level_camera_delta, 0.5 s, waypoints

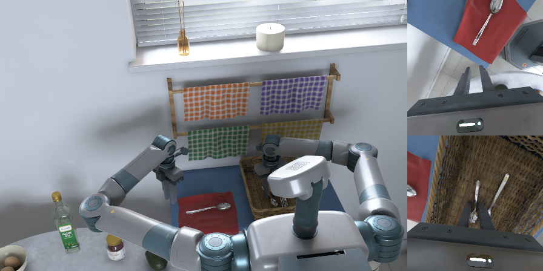R 218 1335 1415, 0 100 0, 95 0 33, 22. L -189 1232 1300, 0 100 0, 71 0 -70, 26. Base. Camera 1364, -3 58 81, 100 5 0

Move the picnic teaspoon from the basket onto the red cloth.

R500515500500499501500 L500500500 B500500500
